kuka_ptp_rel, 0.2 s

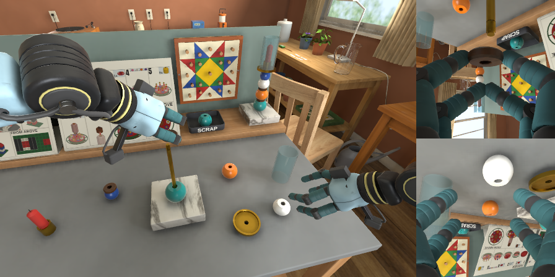R joints 93 117 -97 140 97 -47 -107, 385 -316 93, 55 39 -74, -57 82 0, 55, tips 19 -36 131, 19 36 131, -19 36 131, -19 -36 131. L joints 123 38 -98 114 -88 54 129, 488 -9 268, 51 -49 -71, 69 72 0, 29, tips 19 23 131, 19 -23 131, -19 -6 125, -19 6 125. Torso joints 571. Base. Head -11 38. Camera 137 -18 504, 77 -16 -61, -20 -98 0

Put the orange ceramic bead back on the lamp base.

R: PTP_REL {A1 -1.15, A2 -6.10, A3 0.53, A4 -0.55, A5 -6.12, A6 0.31, A7 9.53}
R: GRIP(51.9)
R: SET_thumb({thumb_x 0.0, thumb_y -1.2, thumb_z 0.0})
R: SET_index({index_x 0.0, index_y 2.4, index_z 0.0})
R: SET_middle({middle_x 0.0, middle_y 2.3, middle_z 0.0})
R: SET_ring({ring_x 0.0, ring_y -2.4, ring_z 0.0})
L: PTP_REL {A1 -0.95, A2 1.17, A3 -0.92, A4 1.36, A5 -1.68, A6 -1.00, A7 0.38}
L: GRIP(14.5)
